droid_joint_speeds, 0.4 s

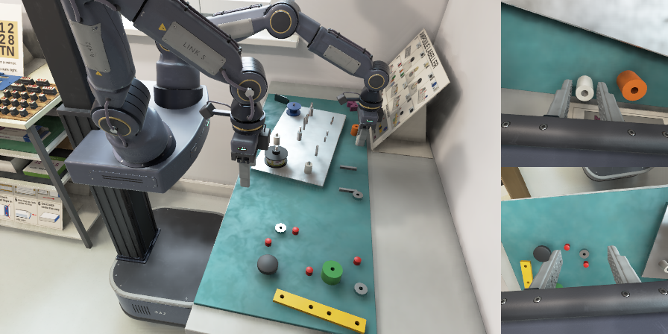R joints -4 11 -7 121 -25 50 16, 361 -253 190, 0 0 -100, 4 100 0, 61. L joints -8 78 -12 39 -9 66 8, 669 139 31, 0 -1 -100, 1 100 -1, 33. Torso joints 531. Base. Camera 461 -833 714, -12 74 -66, 99 16 0

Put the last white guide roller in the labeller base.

[0.00, 0.00, 0.00, 0.00, 0.00, 0.00, 0.00, 0.45, 0.00, 0.00, 0.00, 0.00, 0.00, 0.00, 0.00, 1.00, 0.000, 0.000, 0.000, 0.000]
